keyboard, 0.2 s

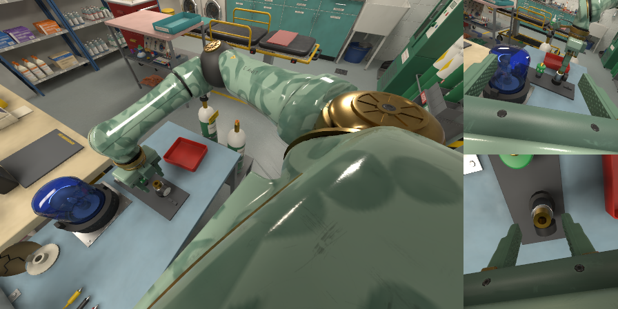R -260 467 223, 0 100 -1, 48 0 88, 55. L -464 334 -40, 25 7 97, 97 -4 -25, 110. Base. Camera 572, 0 82 58, 100 0 0

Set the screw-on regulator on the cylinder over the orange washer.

R> f3
